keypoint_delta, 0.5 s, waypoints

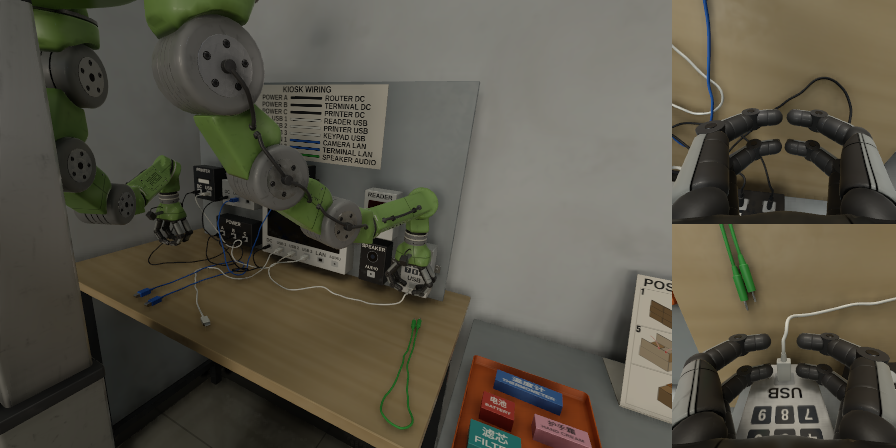R 232 431 844, 2 100 3, -87 0 49, 25, tips 19 -20 130, 18 21 130, -18 20 130, -18 -20 130. L -526 413 1063, 2 100 4, -94 0 33, 3, tips 19 10 131, 18 -9 130, -18 -10 130, -18 9 131. Base. Camera 1336, 2 28 96, 100 -6 0

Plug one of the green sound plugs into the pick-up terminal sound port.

R477485434493500494501500490t500501499i500497499m500497499r500503499 L500500500t500500500i500500500m500501500r500501501 B500500500
